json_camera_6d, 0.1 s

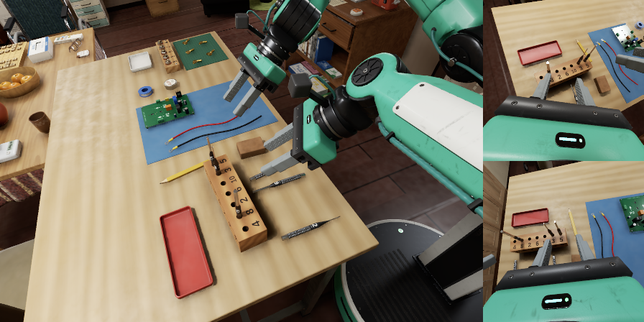R -16 -131 596, -59 70 40, -40 -68 61, 50. L 53 -8 482, -64 41 65, 15 -76 63, 50. Camera 583, -8 -64 -77
{"right": {"position": [-0.016, -0.131, 0.596], "rotation": [-0.699, -0.205, -0.685, -0.398, -0.684, 0.611], "gripper": 0.050}, "left": {"position": [0.053, -0.008, 0.482], "rotation": [-0.753, -0.499, -0.429, 0.148, -0.764, 0.628], "gripper": 0.050}}

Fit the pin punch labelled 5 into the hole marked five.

{"done": true}
